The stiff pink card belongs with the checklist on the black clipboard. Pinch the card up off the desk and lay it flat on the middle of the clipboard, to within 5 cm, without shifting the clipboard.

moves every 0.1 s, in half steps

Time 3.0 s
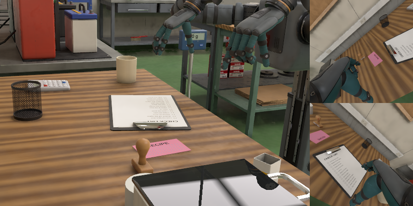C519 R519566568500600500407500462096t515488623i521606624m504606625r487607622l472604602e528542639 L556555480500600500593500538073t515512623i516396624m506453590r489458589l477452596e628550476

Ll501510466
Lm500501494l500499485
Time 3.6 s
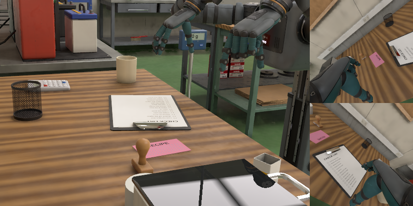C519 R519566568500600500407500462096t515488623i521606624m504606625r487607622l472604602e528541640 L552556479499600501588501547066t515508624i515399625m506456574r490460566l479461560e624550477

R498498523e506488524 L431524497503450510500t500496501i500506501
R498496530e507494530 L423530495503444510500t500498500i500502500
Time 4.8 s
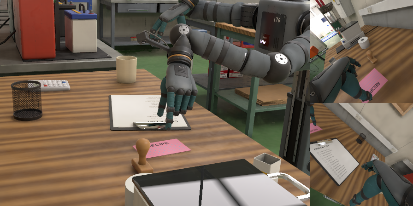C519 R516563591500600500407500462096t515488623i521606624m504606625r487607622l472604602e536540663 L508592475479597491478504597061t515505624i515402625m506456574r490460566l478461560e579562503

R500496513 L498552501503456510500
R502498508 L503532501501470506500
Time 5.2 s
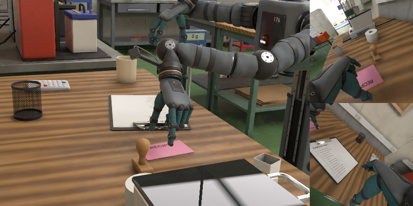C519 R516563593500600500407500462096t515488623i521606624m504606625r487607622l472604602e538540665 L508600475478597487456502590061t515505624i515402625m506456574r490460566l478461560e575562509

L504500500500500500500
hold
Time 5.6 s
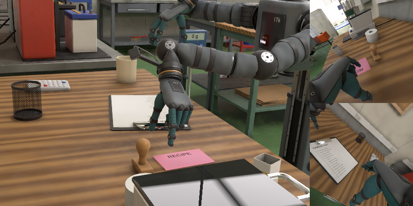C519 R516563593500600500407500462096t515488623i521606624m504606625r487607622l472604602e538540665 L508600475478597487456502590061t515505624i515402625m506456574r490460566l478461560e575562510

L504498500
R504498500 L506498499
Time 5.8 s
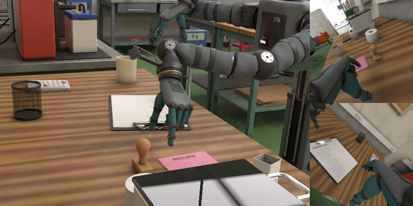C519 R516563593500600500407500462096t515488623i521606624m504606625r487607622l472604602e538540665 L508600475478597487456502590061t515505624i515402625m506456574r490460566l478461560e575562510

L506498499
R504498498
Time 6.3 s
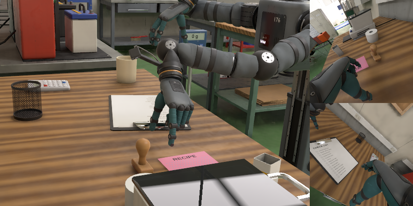C519 R516563593500600500407500462096t515488623i521606624m504606625r487607622l472604602e537540665 L508600474478597487456502590061t515505624i515402625m506456574r490460566l478461560e575562509

L546506454501502502500e541516452
L558510439501504502500
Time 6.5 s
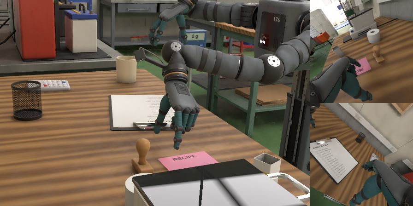C519 R516563593500600500407500462096t515488623i521606624m504606625r487607622l472604602e537540665 L512600470477597487457502590061t515505624i515402625m506456574r490460566l478461560e580565504

L561510435500506500500
L552508444
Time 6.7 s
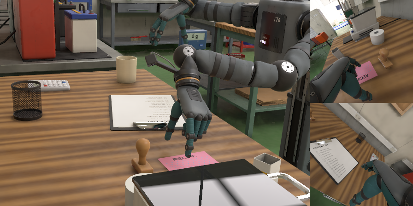C519 R516563593500600500407500462096t515488623i521606624m504606625r487607622l472604602e537540665 L519602462477596488459502591061t515505624i515402625m506456574r490460566l478461560e587567498

L540506459500502500500
L522502477500502500500
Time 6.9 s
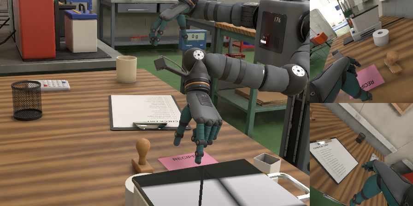C519 R516563593500600500407500462096t515488623i521606624m504606625r487607622l472604602e537540665 L523602457477596488460502592061t515505624i515402625m506456574r490460566l478461560e591568494

hold
hold
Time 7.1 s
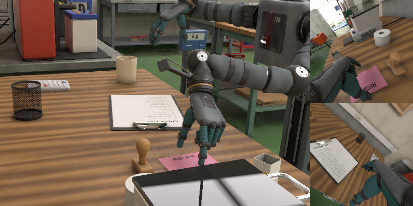C519 R516563593500600500407500462096t515488623i521606624m504606625r487607622l472604602e537540665 L524603456477597488460502592061t515505624i515402625m506456574r490460566l478461560e592568494

L502498504
L502500504
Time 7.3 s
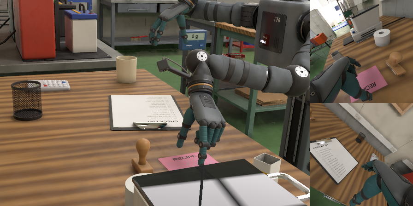C519 R516563593500600500407500462096t515488623i521606624m504606625r487607622l472604602e537540665 L524603456477597488460502592061t515505624i515402625m506456574r490460566l478461560e592568494

L500514504
L498528505
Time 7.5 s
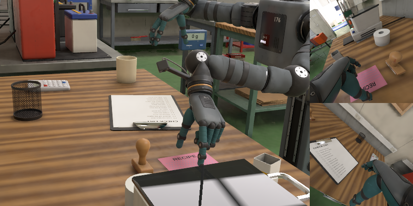C519 R516563593500600500407500462096t515488623i521606624m504606625r487607622l472604602e537540665 L524604457477597488460502592061t515505624i515402625m506456574r490460566l478461560e592569494

L500528504
L504522503
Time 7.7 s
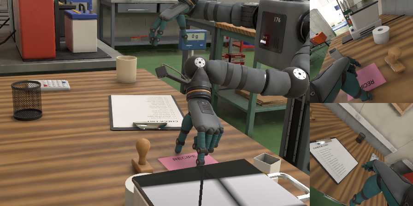C519 R516563593500600500407500462096t515488623i521606624m504606625r487607622l472604602e537540665 L523607457477597488460502592061t515506624i515402625m506456574r490460566l478461560e592570495

L504518503
L503520501t499499500
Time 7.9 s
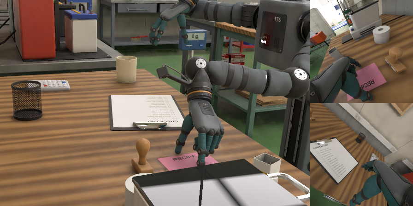C519 R516563593500600500407500462096t515488623i521606624m504606625r487607622l472604602e537540665 L524607457476596488460501592062t516506624i515402625m506456574r490460566l478461560e592570495

L501520502
Lt499497501
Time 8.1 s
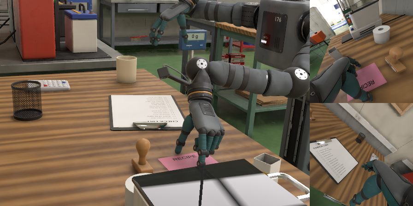C519 R516563593500600500407500462096t515488623i521606624m504606625r487607622l472604602e537540665 L524607457475596489460500592063t516507624i515402625m506456574r490460566l478461560e592570495

L502520504t499497501
Lt499497501i500500501
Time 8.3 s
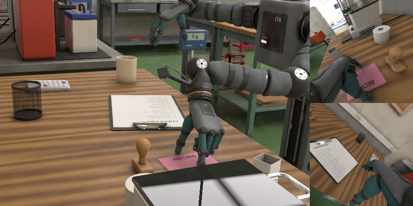C519 R516563593500600500407500462096t515488623i521606624m504606625r487607622l472604602e537540665 L524607457475596489460500592062t516506624i515402625m506456574r490460566l478461560e592570495

L502518504t499495501i500505501
L502508504t499494500i500506500
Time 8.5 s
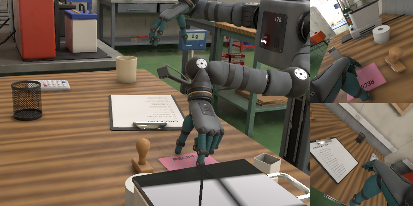C519 R516563593500600500407500462096t515488623i521606624m504606625r487607622l472604602e537540665 L523607457475596489460500592061t515505624i515402625m506456574r490460566l478461560e592570495

L502500504i500505500
L504498503i500505500
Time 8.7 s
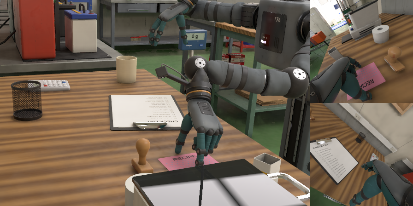C519 R516563593500600500407500462096t515488623i521606624m504606625r487607622l472604602e537540665 L523607457476597489460500592057t515504624i515406625m506456574r490460566l478461560e591570495

L504498500t500493500i500506500
Lt500493501
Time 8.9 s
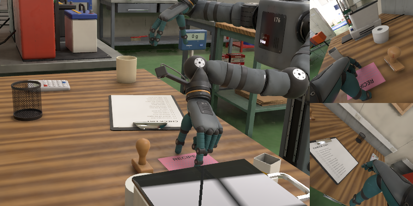C519 R516563593500600500407500462096t515488623i521606624m504606625r487607622l472604602e537540665 L523607457476597489460501592052t515501624i515410625m506456574r490460566l478461560e591570495

R505498502 Lt500493500i500505500
Lt500493500i500506500
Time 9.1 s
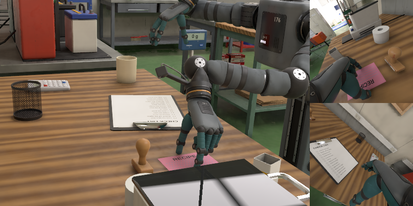C519 R516563593500600500407500462096t515488623i521606624m504606625r487607622l472604602e537540665 L523607457477597489460501592048t516497624i515413625m506456574r490460566l478461560e592570495

hold
Lt500494500i500505500
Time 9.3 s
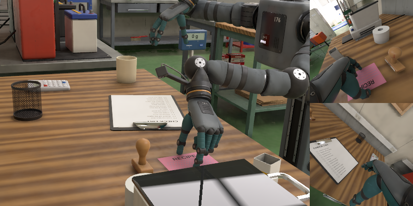C519 R516563593500600500407500462096t515488623i521606624m504606625r487607622l472604602e537540665 L523607457477597488460501592044t516495624i515416625m506456574r490460566l478461560e592570495

Lt499494500i499505500
Lt499494500i499505500
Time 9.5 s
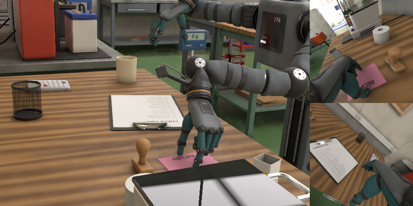C519 R516563593500600500407500462096t515488623i521606624m504606625r487607622l472604602e537540665 L523607457477597488460501592040t516493624i515419625m506456574r490460566l478461560e592570495

Lt499494500i500505500
Lt499494500i501500500
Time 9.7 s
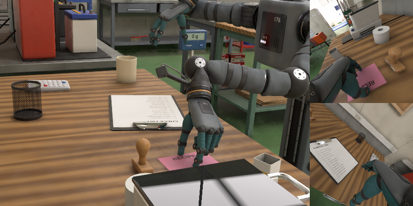C519 R516563593500600500407500462096t515488623i521606624m504606625r487607622l472604602e537540665 L524607457477597488460502592038t516491624i515420625m506456574r490460566l478461560e592570495

Lt499500500
L503502501t499497501i500504500m500500499r500500499
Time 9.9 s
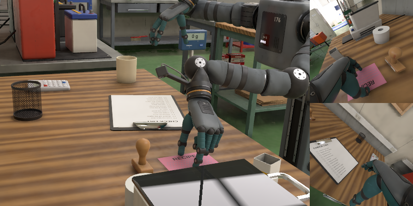C519 R516563593500600500407500462096t515488623i521606624m504606625r487607622l472604602e537540665 L524607457477597488460502592037t515490624i515419625m506456574r490460566l478461560e592570495

Lm500500498r500500498l501500498
Lt500497500i500504500m500500497r500500497
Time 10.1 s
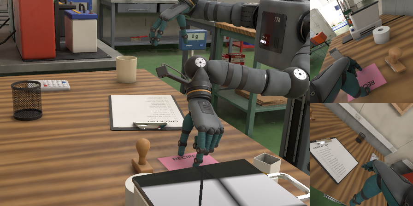C519 R516563593500600500407500462096t515488623i521606624m504606625r487607622l472604602e537540665 L524607457477596488460502592037t515490625i515420626m506456573r490460565l479461558e592570495

Ll500499498
Lm500500498r500499498
hold
L503500501
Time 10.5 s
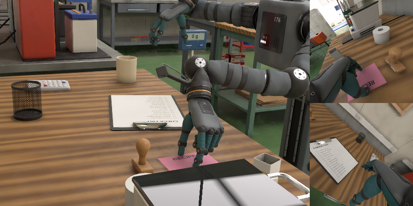C519 R516563593500600500407500462096t515488623i521606624m504606625r487607622l472604602e537540665 L524607457477597488460502592037t516490624i515420626m506456570r490459563l478460557e592570495

L503494501
L501488502t499498500
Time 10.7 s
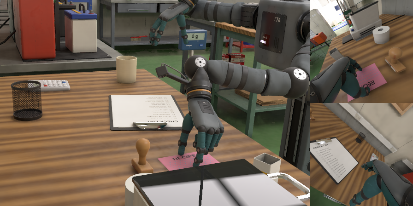C519 R516563593500600500407500462096t515488623i521606624m504606625r487607622l472604602e538540665 L524606457477597488460502592037t516490624i515420626m506456570r490459562l478460557e592570495

L501478502i500503500
L503472501
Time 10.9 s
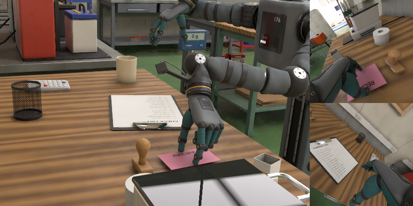C519 R516563593500600500407500462096t515488623i521606624m504606625r487607622l472604602e538540665 L523604457477597488460502592037t515491624i515421626m506456570r490459562l478460557e591569495

L503466501
L503466501m500500501
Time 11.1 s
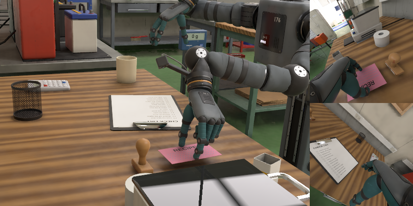C519 R516563593500600500407500462096t515488623i521606624m504606625r487607622l472604602e538540665 L523600457477597488460502592037t515491624i515421626m506456570r490459562l478460557e591568494

L503478501r500500501
hold
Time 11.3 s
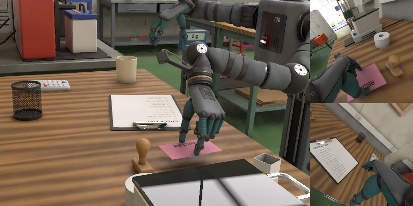C519 R516563593500600500407500462096t515488623i521606624m504606625r487607622l472604602e537540665 L524598457477597488460502592037t515491624i515420626m506456571r490459563l478460557e591567494

hold
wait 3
L502500504
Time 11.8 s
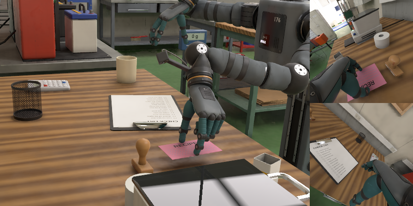C519 R516563593500600500407500462096t515488623i521606624m504606625r487607622l472604602e537540665 L524598457477597488460502592037t515491624i515420626m506456571r490459563l478460557e591567494

hold
hold
hold
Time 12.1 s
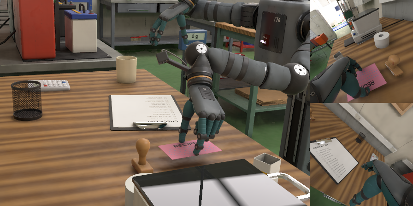C519 R516563593500600500407500462096t515488623i521606624m504606625r487607622l472604602e537540665 L523598457477597488460502592038t515491624i515420626m506456571r490459563l478460557e591567494

L495494525500504500500e495496503
L485488555500510500500
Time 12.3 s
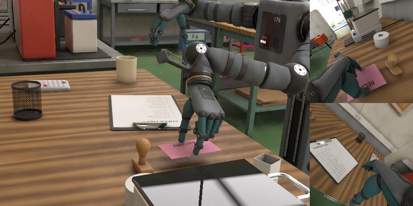C519 R516563593500600500407500462096t515488623i521606624m504606625r487607622l472604602e537540665 L523598459477597488461502592038t515491624i515420626m506456571r490459563l478460557e591567494

L480482575500514500500
L475484587500516500500
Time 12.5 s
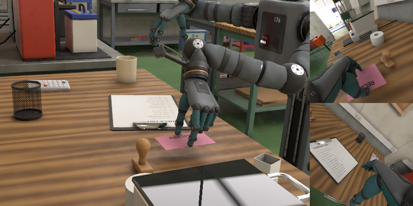C519 R516563593500600500407500462096t515488623i521606624m504606625r487607622l472604602e537540665 L520596467476597489466502594037t515491624i515420626m506456571r490459563l478460557e589567496

L473486597500516500500
L473488601500516500500
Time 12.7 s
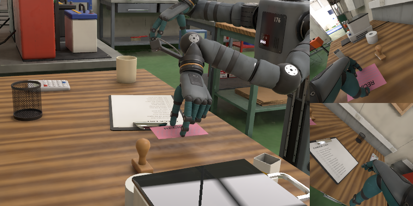C519 R516563593500600500407500462096t515488623i521606624m504606625r487607622l472604602e537540665 L517595478475597491472502596038t515491624i515420626m506456571r490459563l478460557e586568499

L472492602502516499500e465498538
L469494601502516499500e465482532
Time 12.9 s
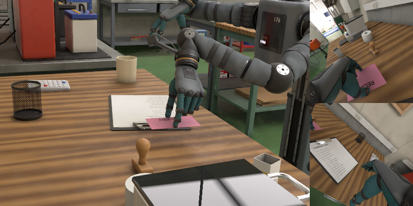C519 R516563593500600500407500462096t515488623i521606624m504606625r487607622l472604602e537540665 L514594490475597493478502598038t515491624i515420626m506456571r490459563l478460557e583568503

L471496600501516502500e464472527
L472498600501516502500e465474532
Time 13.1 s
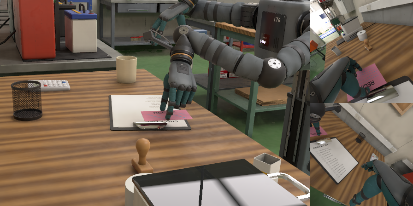C519 R516563593500600500407500462096t515488623i521606624m504606625r487607622l472604602e537540665 L510593501475597494484502599038t515491624i515420626m506456571r490459563l478460557e579566506

L472500600500516500500e461476542
L473504601502516499500e462470544
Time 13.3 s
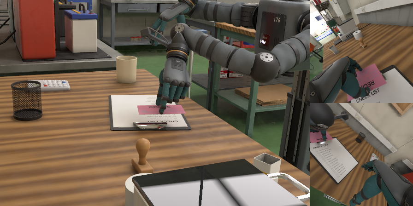C519 R516563593500600500407500462096t515488623i521606624m504606625r487607622l472604602e537540665 L506594512474597495490502599038t515491624i515420626m506456571r490459563l478460557e575563510

L472506602502518499500e464464548
L471510598500518500500e467472555
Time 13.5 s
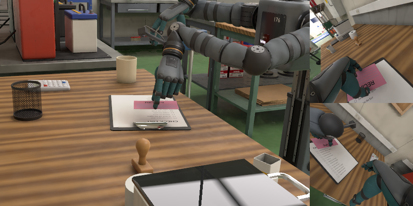C519 R516563593500600500407500462096t515488623i521606624m504606625r487607622l472604602e537540665 L503594524475597497497502600038t515491624i515420626m506456571r490459563l478460557e571559515

L475518587501516502500e474492558
L480524575503516501500e483498549
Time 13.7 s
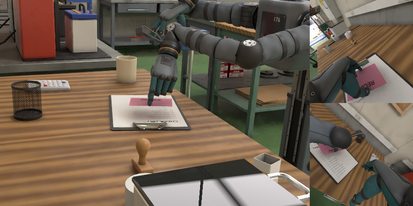C519 R516563593500600500407500462096t515488623i521606624m504606625r487607622l472604602e537540665 L500596534474597499503502600038t515491624i515420626m506456571r490459563l478460557e568558522

L488528556502514499500e489494535
L493530535500512500500e493494522
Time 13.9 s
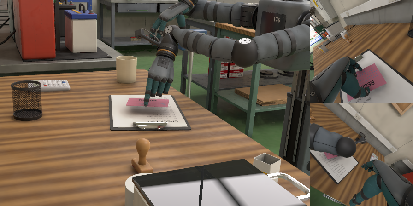C519 R516563593500600500407500462096t515488623i521606624m504606625r487607622l472604602e537540665 L498600541474597500509502600038t515491624i515420626m506456571r490459563l478460557e566557526

L497528517e497500513
L501522506e498502510
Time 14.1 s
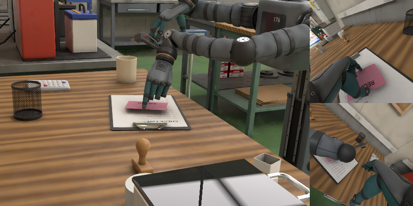C519 R516563593500600500407500462096t515488623i521606624m504606625r487607622l472604602e537540665 L497603544474597501511502599038t515491624i515420626m506456571r490459563l478460557e566557527

L503516501e500500504
L504510498e497496504
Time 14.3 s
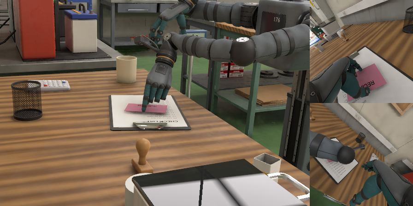C519 R516563593500600500407500462096t515488623i521606624m504606625r487607622l472604602e537540665 L497605544474597501511502599038t515491624i515420626m506456571r490459563l478460557e566557528

L504504498
hold
